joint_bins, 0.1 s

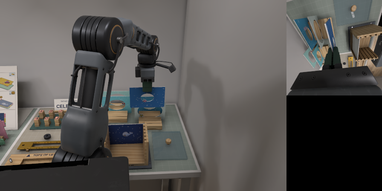R joints 26 18 95 0 66 -113, 470 -205 223, 1 -1 -100, -100 6 -1, 1. Torso joints 516. Camera -345 -112 632, 88 -8 -48, -9 -100 0

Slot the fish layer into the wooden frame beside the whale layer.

126 116 142 129 126 129 0 128
